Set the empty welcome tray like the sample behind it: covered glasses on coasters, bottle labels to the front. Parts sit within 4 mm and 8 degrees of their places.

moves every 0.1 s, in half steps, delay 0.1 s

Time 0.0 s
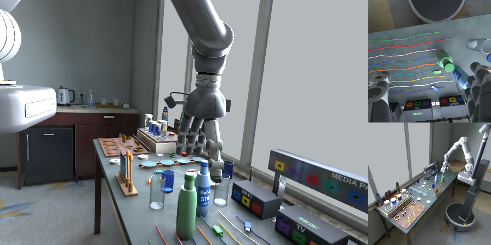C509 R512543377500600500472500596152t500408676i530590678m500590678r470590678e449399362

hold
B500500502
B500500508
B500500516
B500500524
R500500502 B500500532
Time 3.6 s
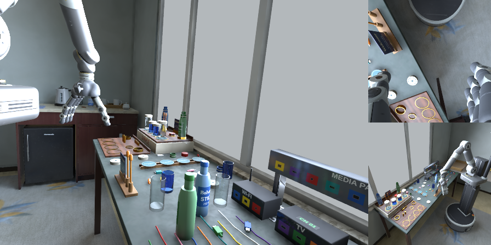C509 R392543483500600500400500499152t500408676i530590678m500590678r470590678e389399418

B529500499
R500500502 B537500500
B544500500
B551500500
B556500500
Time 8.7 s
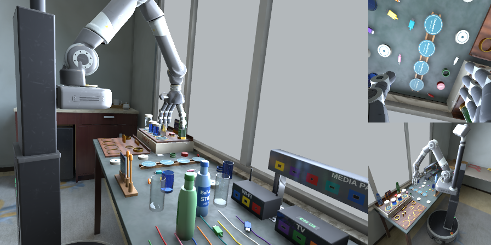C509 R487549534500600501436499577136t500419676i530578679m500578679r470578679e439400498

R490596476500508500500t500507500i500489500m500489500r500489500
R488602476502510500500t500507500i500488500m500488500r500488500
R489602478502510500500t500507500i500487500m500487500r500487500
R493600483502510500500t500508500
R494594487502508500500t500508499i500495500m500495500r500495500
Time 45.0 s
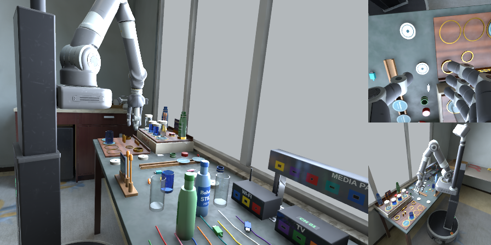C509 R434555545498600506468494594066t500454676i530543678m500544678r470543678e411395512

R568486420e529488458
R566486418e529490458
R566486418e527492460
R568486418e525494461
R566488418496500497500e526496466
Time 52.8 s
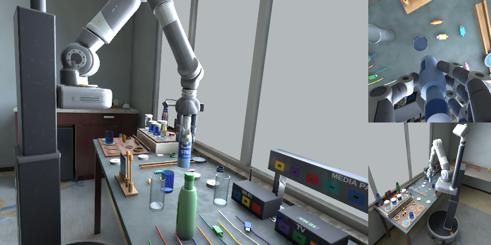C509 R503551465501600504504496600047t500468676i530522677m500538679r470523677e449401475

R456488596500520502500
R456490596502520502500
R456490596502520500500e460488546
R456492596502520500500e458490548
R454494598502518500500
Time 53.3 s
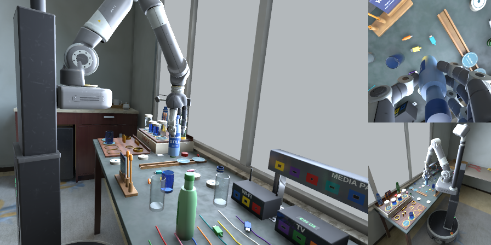C509 R491548492501600504523496597047t500468676i530522677m500538679r470523677e438396489

R452494595502518500500
R452494595502520500500
R452496595500520500500
R450498595500520500500
R450498595502520500500
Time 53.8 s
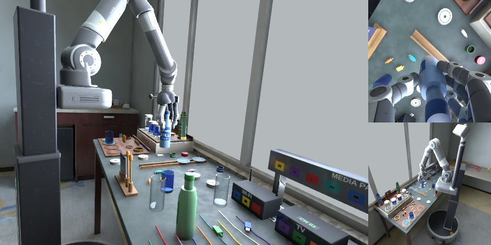C509 R477547519502600503541496591047t500468676i530522677m500538679r470523677e426395501

R450498593502520500500
R448500593502520500500e458510548
R448502593502520500500
R446502592502520500500
R446500592502520500500
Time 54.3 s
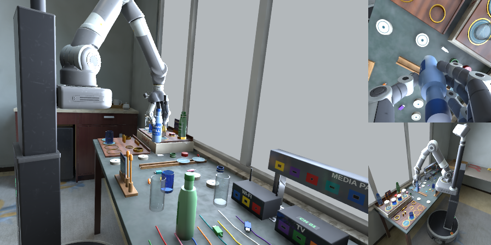C509 R463548546503600503559495581047t500468676i530522677m500538679r470523677e414397514

R447502591500520500500
R445504590500520500500
R442504592502520500500
R443504590502520500500t500514496r500495498
R443506588502520500500
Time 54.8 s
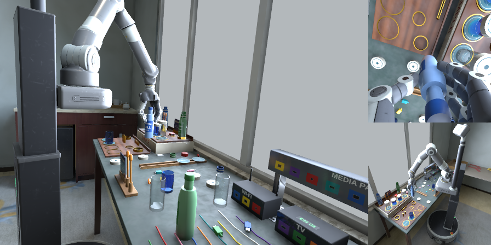C509 R447549572503600503574496568047t500468676i530522677m500538679r470523677e401402526

R443508590502520500500e446534542
R441508590502520500500
R439508587502520500500
R441508586502518500500
R441508586502518498500
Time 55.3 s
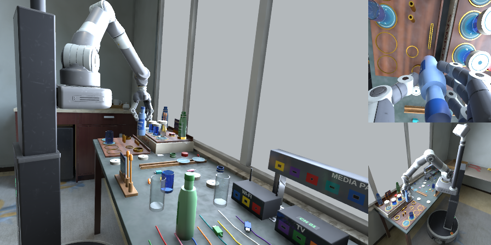C509 R431552597504600502586496552047t500468676i530522677m500538679r470523677e387413538

R439510585502520498500
R437512585500520500500
R437514585500520500500
R437516585502520500500e458566532
R438518583502520500500
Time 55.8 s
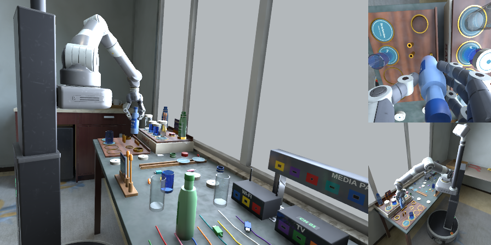C509 R414556621505600501594495534047t500468676i530522677m500538679r470523677e375427548

R436520583502520500500
R440524579502518498500
R444530570502518500500
R460534548504514501500
R482534525504508501500
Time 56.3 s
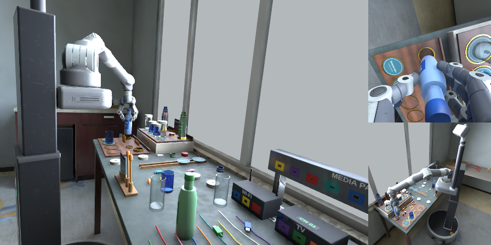C509 R397564642505600500599495516047t500468676i530522677m500538679r470523677e368449557

R494518509
R502504502
hold
hold
hold
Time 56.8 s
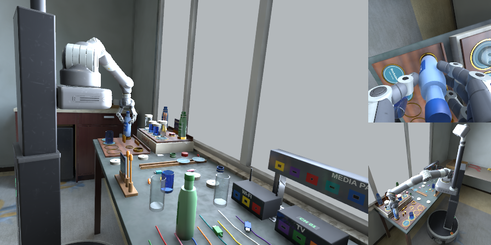C509 R396568645505600501599495514047t500468676i530522677m500538679r470523677e368455559

hold
hold
R502496498
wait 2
R500498500
hold
R498500500500500498500
R494506499
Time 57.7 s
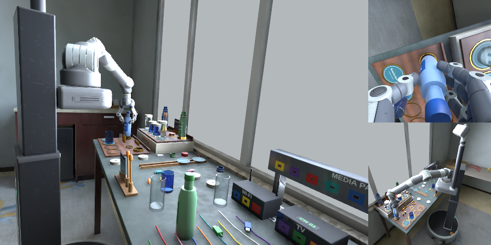C509 R396568645506600501599494514047t500468676i530522677m500538679r470523677e368454559

R494510501500500498500
R498512502
R500514500
R500518498
R500516498
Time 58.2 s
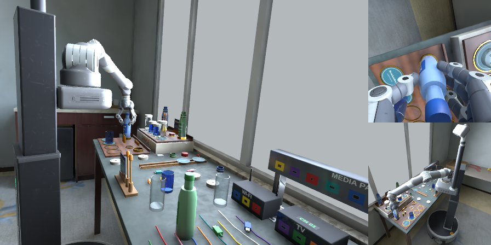C509 R395571645507600501599493514047t500468676i530522677m500538679r470523677e367457559

R500510498
R500502500
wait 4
R500500500t500507498i500498499m500491498r500497499
Rt500501500i500499500m500499500r500499500
Rt500499500i500502500m500501500r500502500
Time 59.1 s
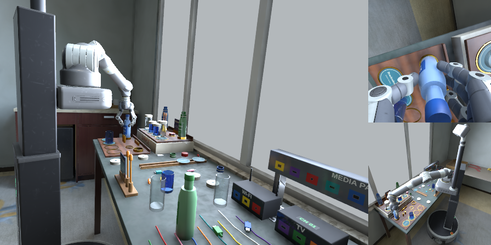C509 R395574645506600501599493514049t500467676i530522677m500539679r470523677e367458560

Rt500498500i500503500m500503500r500503500
Rt500496500i500504500m500503500r500504500
Rt500492500i500514501m500507500r500513501
Rt500491500i500518501m500508500r500518501
Ri500514501m500504499r500514501
R500500498t500496500i500507500m500499499r500507500
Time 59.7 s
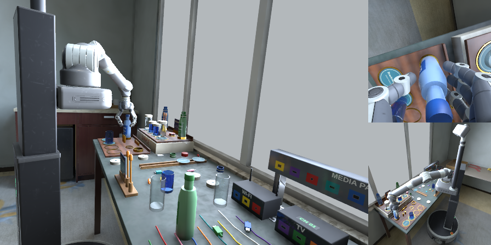C509 R395574645506600501599493514065t500459676i530537678m500547679r470538678e367459560

Rm500495499r500501500
R500488500t500498500i500502500r500501500
R500466500m500497500
R500438500
R500414498r500501500
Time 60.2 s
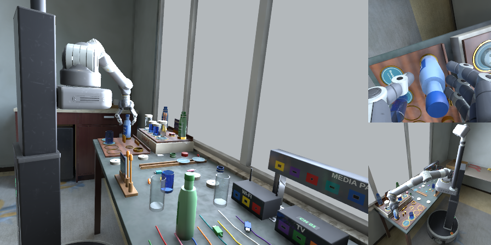C509 R395569645506600502599493514064t500456676i530542678m500543678r470542678e367456559

R503408496t500501500r500499500
R505422495498500500500t500505499i500498500m500498500r500497500e494462485
R520444479498498500500t500503500i500497500m500497500
R538462456498494500500t500504500i500498500m500498500r500498500
R557474436498490500500t500509498i500495499m500494499r500495499
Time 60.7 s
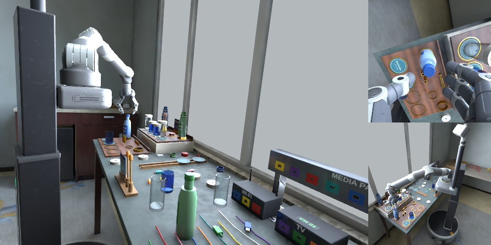C509 R398548641507600502599493515059t500459676i530541678m500541678r470540678e366443554

R569480428500490500500t500502500i500499500m500499500r500499500
R575484427498490500500t500499500i500499500m500499500
R577484426498490500500t500496501
R579486428498490500500
R582488430498490500500e536462480
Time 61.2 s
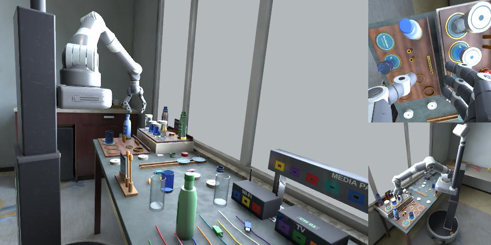C509 R418543621506600502597493525055t500460675i530539678m500539678r470538678e372425546

R584490435498490500500e539468482
R585490437498490500500e545470483
R587492439500490502500e549474486
R589494442500490502500e553478486
R590496444498490500500
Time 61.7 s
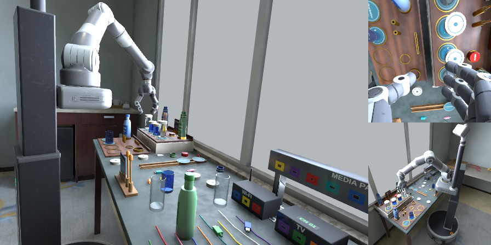C509 R441541603505600503594494535056t500460676i530539678m500539678r470538678e384415540

R592496446498490500500
R594500449498490500500
R597502453500490500500
R598506457500490500500
R598508459500490500500
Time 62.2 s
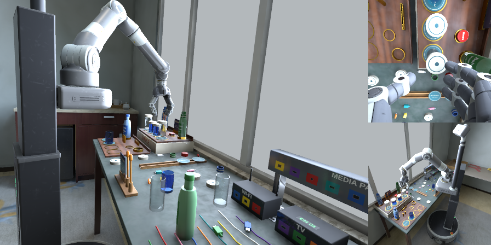C509 R468541589504600502590495544056t500460676i530539678m500539678r470538678e401412537

R598516461500490500500
R597522465500490500500e564526506
R595534467500490500500
R587548474500490500500
R577566478500490498500
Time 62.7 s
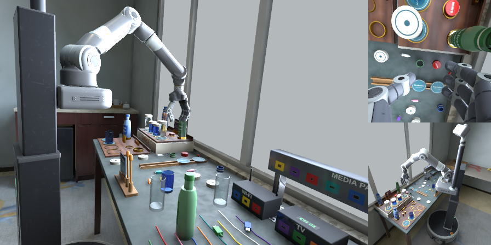C509 R494548579503600502585496553056t500460676i530539678m500539678r470538678e421418538

R559582483500490498500
R540594488500490500500
R523602494500490500500
R512604498502490498500
R504602501502490498500e530566517
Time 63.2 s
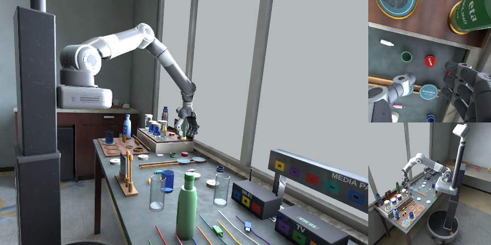C509 R507573575502600502579497562056t500460676i530539678m500539678r470538678e438435542

R500590500500492498500
R498570500500494498500
R500542502
R500516500
hold
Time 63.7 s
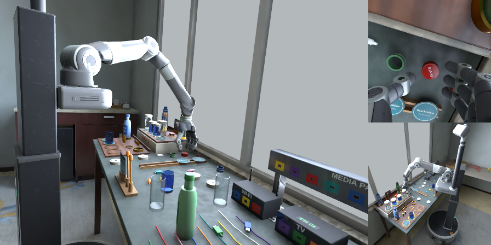C509 R508592575503600502575497566056t500460676i530539678m500539678r470538678e445450545

hold
R498500500
R500508500
R502522502
R502532502t500501500r500499500
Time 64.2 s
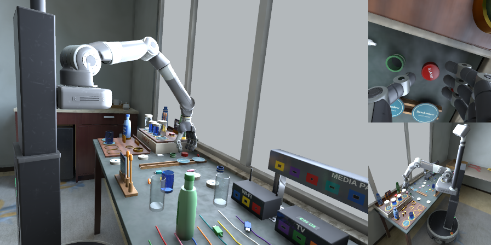C509 R508593575503600502575496566056t500460676i530539678m500539678r470538678e445451545

R502534502500498500500t500504499i500498500m500498500r500498500
R500524502t500501500i500500501m500500501r500499500
Rt500504500i500498500m500498500r500498500
R500500500t500501500i500500501m500499500r500499500
Rt500500501i500499500
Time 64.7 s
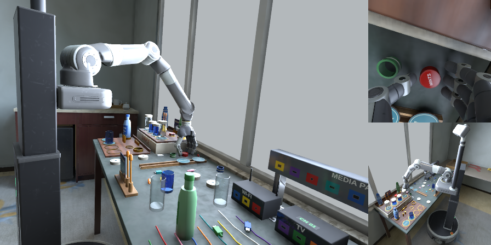C509 R508599576503600502575496567052t500462675i530538678m500538678r470536678e447456546

Rt500507500i500492500m500492500r500492500
Rt500511500i500488500m500488500r500488500
Rt500511500i500488500m500488500r500489500
Rt500501500i500500499m500500499r500501500
Rt500503499i500502500m500499499r500503500
Rt500506497i500502499m500497498r500502499
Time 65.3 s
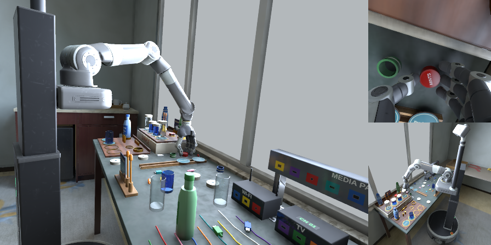C509 R508599576503600502575496567040t500468676i530527678m500531679r470526678e447456546

Rt500506498r500499499
Rt500507498i500497499m500493499r500496499
Rm500492499
Rt500505499
Rm500491498
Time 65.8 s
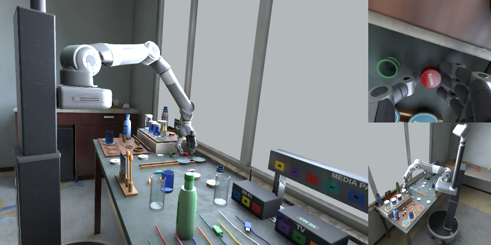C509 R508599576503600502575496567039t500471675i530527677m500533678r470526677e447456546

Rt500505499i500499500
hold
R498500500i500499500
hold
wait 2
R500478500
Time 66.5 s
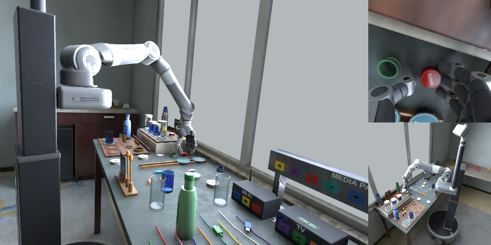C509 R508599576503600502575496567039t500470675i530526677m500533678r470525677e447456546

R500450500
R500422500500488500500
R500406498500476500500
R502396498500470500500
R500394498500466502500
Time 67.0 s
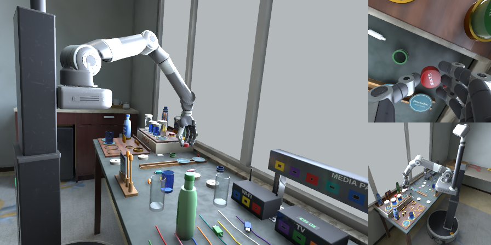C509 R508581576504600503566495575039t500470675i530526677m500533678r470525677e444443542

R500394500498464502500e480434472
R500394500498464502500e478440472
R498394502498464502500
R500394500498466500500
R500392500500466500500
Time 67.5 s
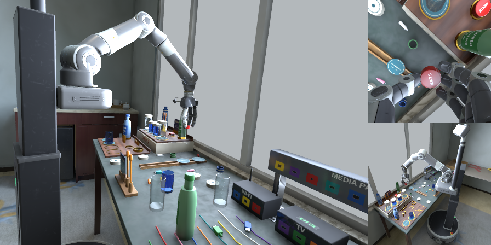C509 R508551576502600504537496593039t500470675i530526677m500533678r470525677e439424533

R497394504500464502500
R492406513498466502500
R484422524498470502500
R464446547500470502500
R445470566500468500500
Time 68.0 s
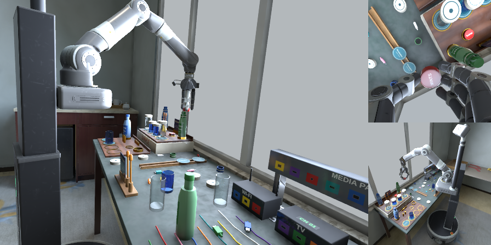C509 R505525580501600504506496600039t500470675i530526677m500533678r470525677e434412524

R429486573498466500500e470500523
R423492572498466500500e467502525
R416498565500464500500e469500517
R412498556500464502500
R407498546500466500500
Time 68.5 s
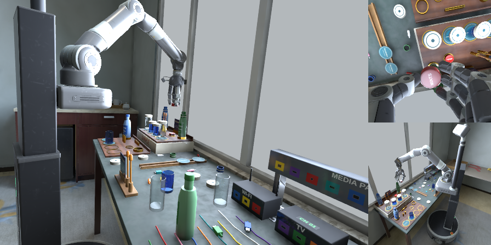C509 R484522599499600503472497596039t500470675i530526677m500533678r470525677e426411529

R401500536502466500500
R399500522502464500500
R397498509500464500500
R395500497500466502500
R395500487500466502500
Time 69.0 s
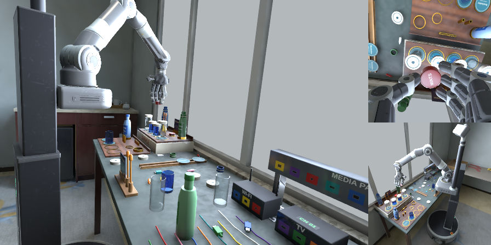C509 R455522606498600503441496581039t500470675i530526677m500533678r470525677e416407528

R401500474500464500500
R403502464500464500500
R404504456500466502500e463470464
R409508451498466502500
R425522453498468500500
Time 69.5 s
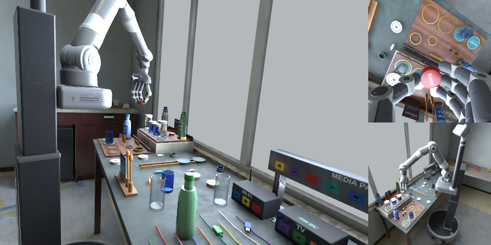C509 R428523597497600503417496556039t500470675i530526677m500533678r470525677e406398519

R444540460500470500500
R468566474500470502500
R486590490500468502500
R496604497500466502500
R498604500500466500500
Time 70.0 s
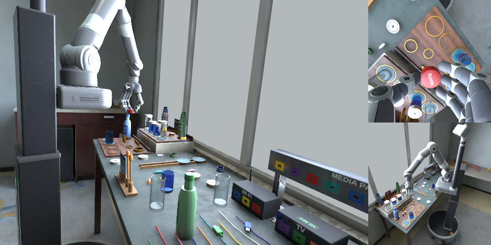C509 R416541589496600501404496528039t500470675i530526677m500533678r470525677e405399520

R500604498500466500500
R500604500500464500500
R502606500502464500500
R502604500502466500500
R500602500502468500500e515570555
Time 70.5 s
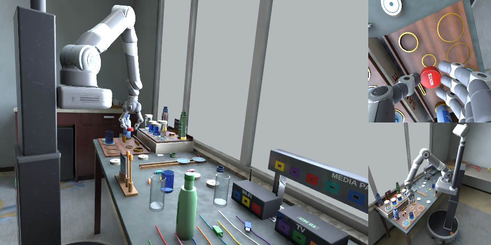C509 R416571589496600499400496494039t500470675i530526677m500533678r470525677e414415537

R500598500502474498500e508570550
R500578500502486498500e508558538
R502554498e504540525
R502526498
R500506500500500500500
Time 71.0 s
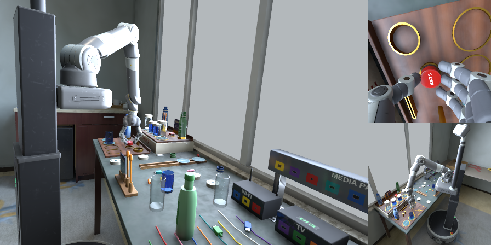C509 R417592589496600499403496478039t500470675i530526677m500533678r470525677e417432549

hold
hold
R500506502500500502500
R499512504497500506500
R500514502
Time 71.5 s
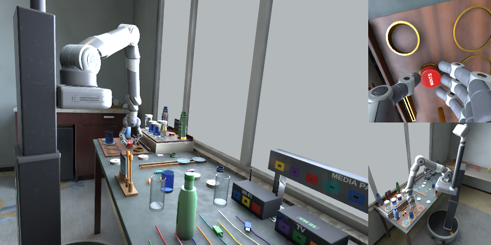C509 R416593590495600499403495478039t500470675i530526677m500533678r470525677e418433550

R500512500
R498508500
R500506500
R502504498
hold
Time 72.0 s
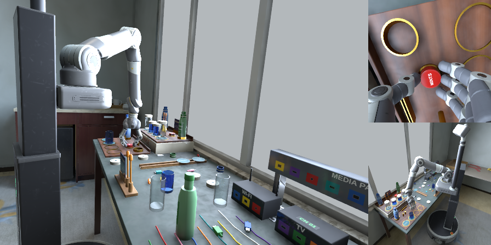C509 R416596590494600498403493478039t500470675i530526677m500533678r470525677e420437551

R500500500
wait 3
Rt500503500m500495499
Rt500501500m500499500
Rt500498500i500502500m500502500r500502500
Rt500497500i500503500m500503500r500503500
Rt500496500i500505500m500504500r500505500
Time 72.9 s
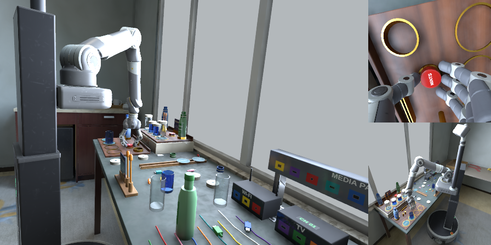C509 R416596590494600498403494478042t500469676i530526677m500534679r470526677e420437551

Rt500494500i500506501m500504500r500507501
Ri500506501m500501500r500507501
Ri500505501m500499500
Rt500498500
hold
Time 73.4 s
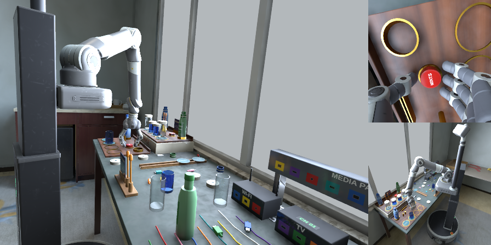C509 R416596590494600498403494478050t500463676i530534678m500537679r470534678e420437551

R500490498t500492500i500509500m500507499r500509500
R502472498t500489500i500511500m500510499r500512500
R510460486i500510500m500509500r500510500
R524462463500502498500
R540470444500504498500
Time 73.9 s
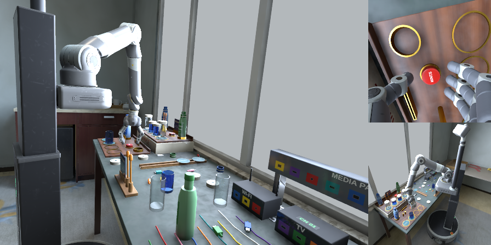C509 R418590587494600498403494478068t500454676i530545678m500545678r470545678e420432548

R552478430500504500500
R558486420500504500500
R558492418500506498500
R558498420500506498500
R558504420500504498500
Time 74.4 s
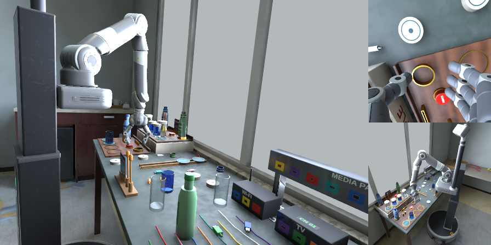C509 R433585567496600499402496483070t500452676i530546678m500546678r470545678e429423538

R555512424500504498500
R552518430500504498500
R540526444498504500500
R524532467
R510528487
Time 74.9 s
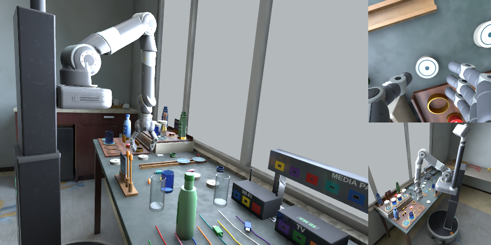C509 R446590548496600500401496487070t500452676i530546678m500546678r470545678e442424531

R503512496500500498500
hold
hold
hold
R500516500
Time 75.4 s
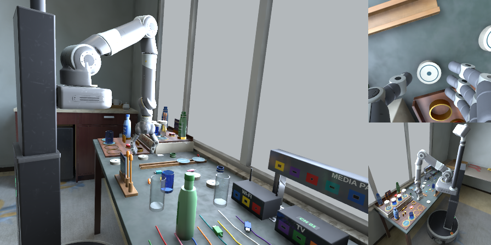C509 R447593547497600500401497486070t500452676i530546678m500546678r470545678e443426532

R500530500t500501500m500499500
R500532500t500503500i500498500m500498500r500498500
R500526502t500501500i500499500m500499500r500500501
R498514500t500503500i500498500m500498500r500498500
R500504500t500500501i500499500m500499500r500499500
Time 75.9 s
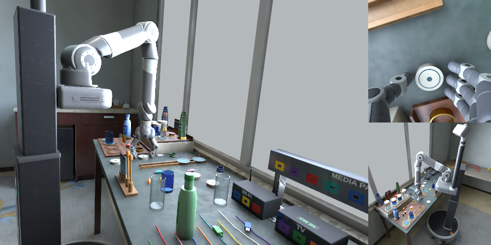C509 R447600548497600500401497486068t500454676i530545678m500545678r470545678e444432536

Rt500500501
Rt500504500i500496500m500496500r500496500
Rt500511500i500488500m500488500r500488500
Rt500503499i500499500m500498500r500499500
Rt500504499i500499499m500498499r500498499
Rt500505499i500499499m500498499r500499499
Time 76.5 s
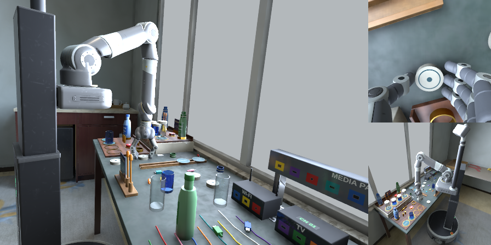C509 R447600548497600500401497486055t500459676i530537678m500538679r470537678e444433536

Ri500497500r500497500
hold
Rt500503500m500496500
Rt500502500
Ri500499500r500499500
hold
R500496500500502500500
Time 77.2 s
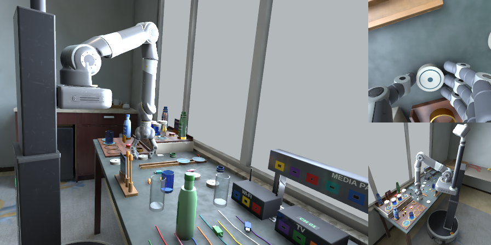C509 R447600548497600500401497486054t500462676i530536678m500539678r470536678e444433536

R496478501
R489460508500504500500
R467446525500508500500
R448442542500512500500
R435448552498512500500e425456510
